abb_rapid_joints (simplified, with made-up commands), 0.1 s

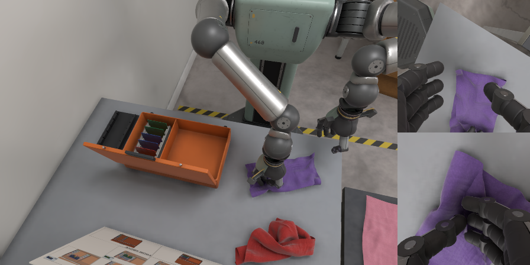R joints 113 -9 -127 77 -54 31 -60, 553 69 20, 1 1 -100, -53 -85 -1, 0, tips 0 -6 142, 23 7 145, 0 12 146, -23 7 145. L joints 132 49 -120 130 -76 23 12, 412 236 121, -1 0 -100, 91 42 -1, 48, tips 0 33 145, 23 -32 147, 0 -32 147, -23 -32 146. Torso joints 591. Base. Camera 959 26 896, -51 -23 -83, -29 95 -9
T_ROB_R: MoveAbsJ [113.5,-8.6,-126.8,77.1,-54.0,30.5,-59.7], v10, fine, tool0;
T_ROB_R: g_MoveTo 0.0;
T_ROB_R: Set_thumb [0.0,-5.7,141.9];
T_ROB_R: Set_index [23.0,7.2,144.7];
T_ROB_R: Set_middle [0.0,11.8,146.3];
T_ROB_R: Set_ring [-23.0,6.8,144.7];
T_ROB_L: MoveAbsJ [132.0,48.7,-119.9,130.1,-75.7,22.5,12.1], v10, fine, tool0;
T_ROB_L: g_MoveTo 47.6;
T_ROB_L: Set_thumb [0.0,33.3,145.2];
T_ROB_L: Set_index [23.0,-31.7,147.0];
T_ROB_L: Set_middle [0.0,-31.9,146.7];
T_ROB_L: Set_ring [-23.0,-31.8,146.4];
Set_torso [591.2];
Set_base [0.0,0.0,0.0];

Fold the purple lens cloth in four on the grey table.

T_ROB_R: MoveAbsJ [113.5,-8.7,-126.8,77.1,-54.1,30.6,-59.7], v10, fine, tool0;
T_ROB_R: Set_thumb [0.0,1.3,139.4];
T_ROB_R: Set_index [23.0,4.5,143.7];
T_ROB_R: Set_middle [0.0,3.3,144.0];
T_ROB_R: Set_ring [-23.0,4.6,144.2];
T_ROB_L: g_MoveTo 47.7;
T_ROB_L: Set_thumb [0.0,33.7,145.2];
T_ROB_L: Set_index [23.0,-31.9,147.0];
T_ROB_L: Set_middle [0.0,-32.2,146.6];
T_ROB_L: Set_ring [-23.0,-32.0,146.4];
